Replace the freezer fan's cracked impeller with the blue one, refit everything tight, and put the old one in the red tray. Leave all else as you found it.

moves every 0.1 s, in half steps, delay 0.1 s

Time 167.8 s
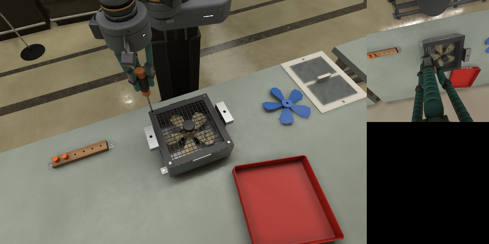C559 R468610349500600500578500563031e483501394

R501506499499602501500
R501506499501520501500
R499506499501432501500
R497506500501388499500
R496506502500380500500
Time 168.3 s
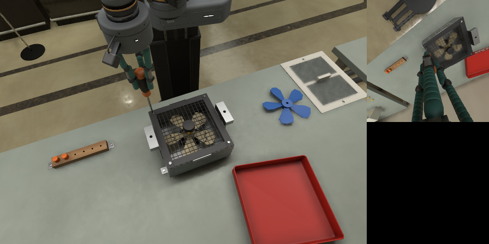C559 R469610349500600500576500565031e483501394

R499504501500380500500
R499502501500380500500
R499502501501378501500e469500506
R499502501501378501500
R496502502500380500500
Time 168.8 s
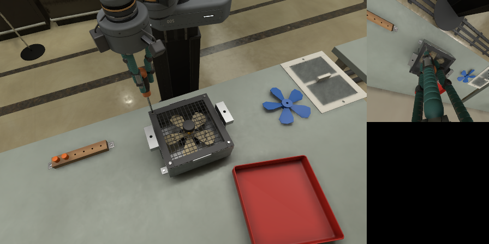C559 R468610349500600500476500597031e477501396

R496502502500380500500
R497502500501380501500
R497502500501380501500
R497502500501380501500
R497502500501378501500
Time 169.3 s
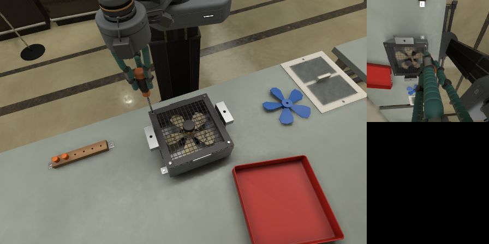C559 R468610348501600500403501523031e471501396

R497502500500378503500
R500502500500380503500
R499502499500380503500
R499502499500380503500
R499502499500380503500
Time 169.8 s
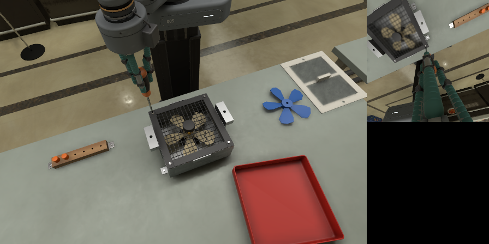C559 R468610348501600500435500424031e466502396

R499502499500380503500
R499502499500380503500
R500502500500380503500
R500502500499380501500
R499502501499388501500
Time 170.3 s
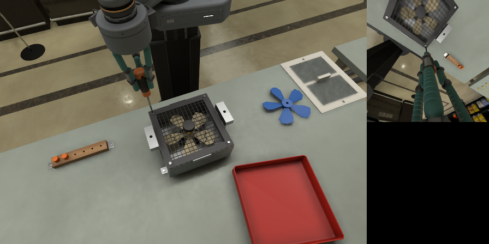C559 R468610348500600500539500408031e464502396

R500502500499430501500
R500502500500472503500
hold
hold
R497500500
